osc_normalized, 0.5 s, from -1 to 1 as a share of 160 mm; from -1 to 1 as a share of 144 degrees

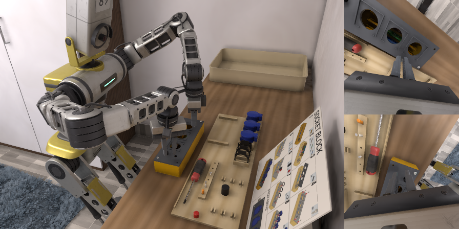R 384 -114 96, 0 0 -100, -85 -53 0, 19. L 415 85 99, 0 0 -100, -29 96 0, 8. Base. Camera 675 -836 707, -31 80 -51, 94 34 -4

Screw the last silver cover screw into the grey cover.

[0.686, 0.072, -0.049, -0.001, -0.001, 0.303, 0.66, -0.381, 0.420, -0.050, -0.003, -0.002, 0.071, 1.00, 0.000, 0.000, 0.000]
